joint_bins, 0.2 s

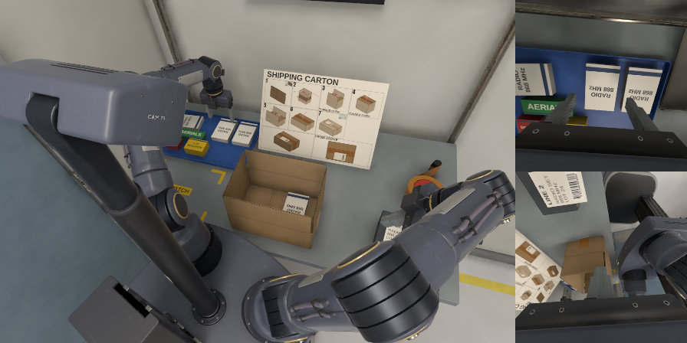R joints 39 2 18 101 11 89 58, 332 -278 1151, -10 57 -82, -98 -17 0, 0. L joints 44 46 36 70 -48 70 17, 533 443 952, 1 0 -100, 30 -95 0, 83. Torso joints 569. Base. Camera -87 -313 1832, 43 43 -79, 60 -80 -10

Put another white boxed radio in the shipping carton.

128 128 128 128 128 128 128 0 128 138 122 130 124 115 130 193 128 128 128 128
